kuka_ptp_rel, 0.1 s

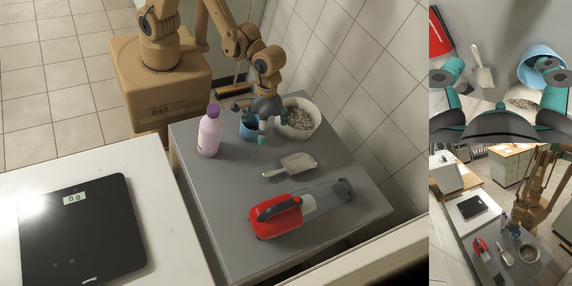R joints -23 18 130 -6 73 -121, 529 189 139, 31 3 -95, -78 58 -23, 119, tips 0 -71 119, 60 35 119, -61 35 120. Torso joints 69. Camera 949 -234 858, -47 29 -83, 38 92 10

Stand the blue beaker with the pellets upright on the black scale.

PTP_REL {A1 -1.05, A2 -1.32, A3 1.07, A4 -0.88, A5 -0.39, A6 5.23}
GRIP(121.4)
